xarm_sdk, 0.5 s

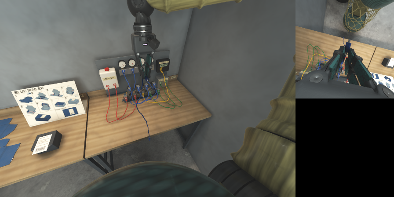R 523 -130 525, -10 0 -100, 0 100 0, 13. Base. Head -17 44. Camera 129 -24 760, 69 -21 -69, -29 -96 0
arm.set_servo_cartesian([523.3, -130.1, 524.6, 179.9, -5.5, 179.8])
arm.set_gripper_position(95)
base.move(0.0, 0.0, 0.0)
head.move(-16.9, 43.9)

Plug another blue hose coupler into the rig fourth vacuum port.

arm.set_servo_cartesian([581.0, -144.6, 619.4, 179.8, -5.2, 177.5])
arm.set_gripper_position(0)
head.move(-16.8, 43.9)
